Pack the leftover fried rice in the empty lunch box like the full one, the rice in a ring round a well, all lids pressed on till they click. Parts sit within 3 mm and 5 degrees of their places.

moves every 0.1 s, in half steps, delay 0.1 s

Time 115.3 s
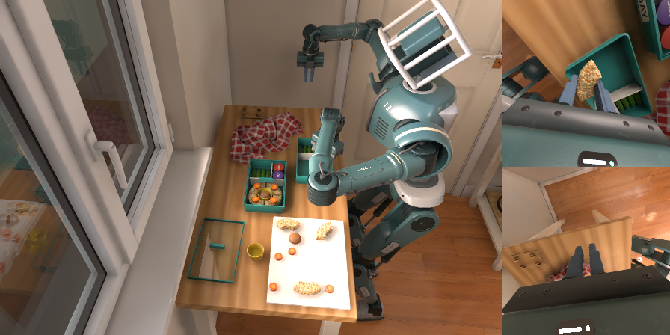C544 R556736632500600500599500489013e624695659 L558757517500600500435500576032e543707445

L500506500
hold
hold
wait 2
L500500498
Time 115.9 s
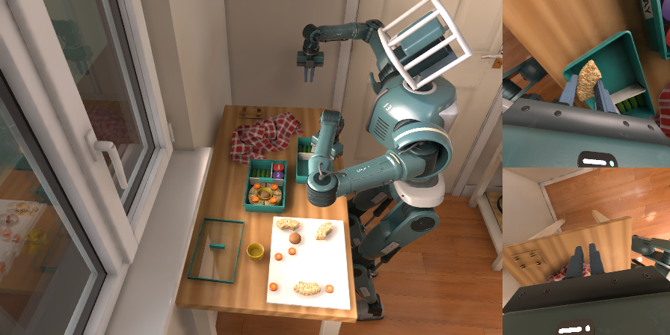C544 R556736632500600500599500489013e624695659 L558758517500600500435500576032e542707445

hold
hold
L500498500
hold
hold
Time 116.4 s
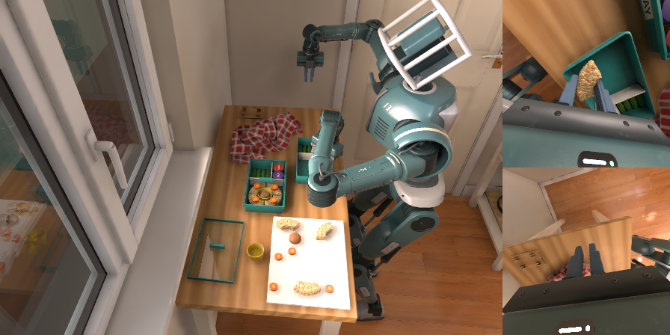C544 R556736632500600500599500489013e624695659 L558758517500600500435500576032e543707445

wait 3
L500516502502498500500
L500534504504496500500
L500544502
L498544500
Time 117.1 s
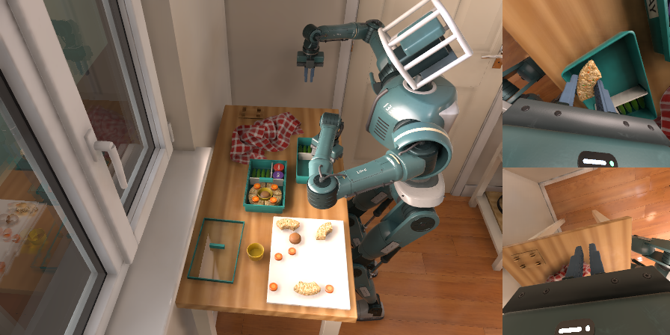C544 R556736632500600500599500489013e624695659 L558761517500600501434500575032e543709445

L500534502
L500522502
L500510500
hold
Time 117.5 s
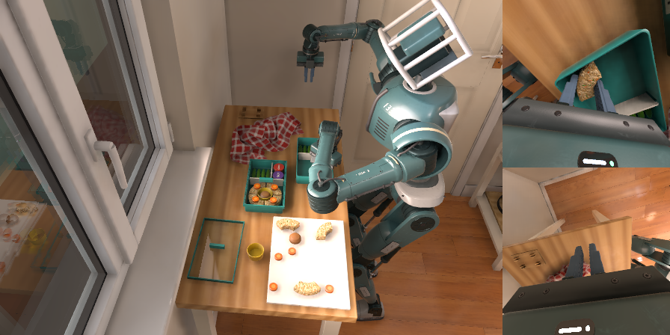C544 R556736632500600500599500489013e624694659 L558769518500600501434500575032e544714444

hold
hold
hold
hold
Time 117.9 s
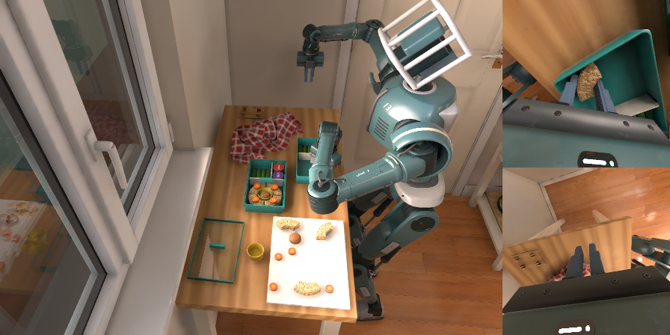C544 R556736632500600500599500489013e624695659 L558769517500600501434499575032e544714444

hold
L500500500500500500506
hold
hold
